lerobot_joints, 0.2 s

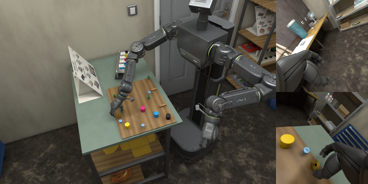R joints 76 15 -104 58 51 -46 66, 673 -75 51, 0 0 -100, 100 1 0, 46, tips 13 10 105, 20 69 105, 6 69 105, -8 34 55, -18 33 50. L joints 90 90 -92 111 57 -68 63, 471 483 228, 0 -1 -100, -83 -56 0, 39, tips 13 -13 104, 19 -64 105, 5 -65 105, -9 -34 56, -18 -33 50. Torso joints 759. Base. Camera 993 828 1127, -35 -64 -69, -84 54 -7
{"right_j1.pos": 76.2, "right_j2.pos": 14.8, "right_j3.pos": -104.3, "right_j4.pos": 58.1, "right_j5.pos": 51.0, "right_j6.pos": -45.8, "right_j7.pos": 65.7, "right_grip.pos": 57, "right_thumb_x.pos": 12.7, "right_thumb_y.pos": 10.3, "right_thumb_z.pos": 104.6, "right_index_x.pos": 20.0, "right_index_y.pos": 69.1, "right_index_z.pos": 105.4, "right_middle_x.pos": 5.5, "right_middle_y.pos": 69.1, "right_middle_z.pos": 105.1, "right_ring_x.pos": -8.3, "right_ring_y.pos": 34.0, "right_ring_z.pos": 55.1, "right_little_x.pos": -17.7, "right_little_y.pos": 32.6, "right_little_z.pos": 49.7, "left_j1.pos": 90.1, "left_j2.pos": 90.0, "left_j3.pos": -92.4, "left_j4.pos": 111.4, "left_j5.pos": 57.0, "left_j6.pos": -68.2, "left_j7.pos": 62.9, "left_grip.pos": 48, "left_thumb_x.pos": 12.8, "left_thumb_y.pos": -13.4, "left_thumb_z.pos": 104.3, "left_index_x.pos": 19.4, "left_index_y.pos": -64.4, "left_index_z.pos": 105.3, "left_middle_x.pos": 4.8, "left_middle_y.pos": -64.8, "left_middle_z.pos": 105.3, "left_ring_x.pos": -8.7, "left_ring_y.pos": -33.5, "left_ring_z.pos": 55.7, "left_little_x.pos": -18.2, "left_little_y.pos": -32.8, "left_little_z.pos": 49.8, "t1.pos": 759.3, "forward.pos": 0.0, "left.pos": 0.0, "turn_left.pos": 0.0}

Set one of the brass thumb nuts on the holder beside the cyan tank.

{"right_j1.pos": 73.8, "right_j2.pos": 14.0, "right_j3.pos": -104.5, "right_j4.pos": 56.0, "right_j5.pos": 49.3, "right_j6.pos": -43.9, "right_j7.pos": 66.4, "right_grip.pos": 46, "right_thumb_x.pos": 12.7, "right_thumb_y.pos": 15.3, "right_thumb_z.pos": 104.6, "right_index_x.pos": 20.0, "right_index_y.pos": 64.1, "right_index_z.pos": 105.4, "right_middle_x.pos": 5.5, "right_middle_y.pos": 64.1, "right_middle_z.pos": 105.1, "right_ring_x.pos": -8.3, "right_ring_y.pos": 34.0, "right_ring_z.pos": 54.8, "right_little_x.pos": -17.5, "right_little_y.pos": 32.6, "right_little_z.pos": 49.7, "left_j1.pos": 90.1, "left_j2.pos": 90.0, "left_j3.pos": -92.4, "left_j4.pos": 111.4, "left_j5.pos": 57.0, "left_j6.pos": -68.1, "left_j7.pos": 62.8, "left_grip.pos": 48, "left_thumb_x.pos": 12.9, "left_thumb_y.pos": -13.2, "left_thumb_z.pos": 104.3, "left_index_x.pos": 19.4, "left_index_y.pos": -64.1, "left_index_z.pos": 105.3, "left_middle_x.pos": 4.8, "left_middle_y.pos": -64.8, "left_middle_z.pos": 105.3, "left_ring_x.pos": -8.7, "left_ring_y.pos": -33.4, "left_ring_z.pos": 55.7, "left_little_x.pos": -18.0, "left_little_y.pos": -32.8, "left_little_z.pos": 49.2, "t1.pos": 759.3, "forward.pos": 0.0, "left.pos": 0.0, "turn_left.pos": 0.0}
